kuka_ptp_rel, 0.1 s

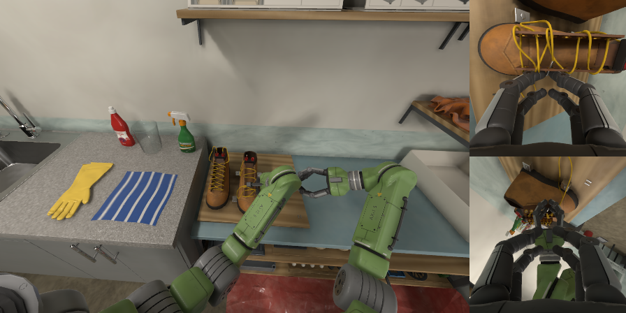R joints 29 0 56 65 127 -147 -137, 539 -202 230, 29 81 -50, -83 -5 -56, 14, tips 18 -15 147, 18 15 147, -18 15 146, -18 -15 147. L joints -40 25 18 75 11 -118 -104, 605 -78 118, 55 16 -82, 82 4 56, 4, tips 19 9 147, 18 -11 147, -18 -9 147, -18 9 147. Torso joints 673. Base. Camera 116 12 728, 74 4 -67, 6 -100 0

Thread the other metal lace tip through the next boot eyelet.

R: GRIP(14.1)
L: GRIP(0.0)
L: SET_thumb({thumb_x 0.0, thumb_y 5.3, thumb_z 0.3})
L: SET_index({index_x 0.0, index_y -3.5, index_z 0.4})
L: SET_middle({middle_x 0.0, middle_y 1.5, middle_z 0.1})
L: SET_ring({ring_x 0.0, ring_y -1.5, ring_z 0.1})
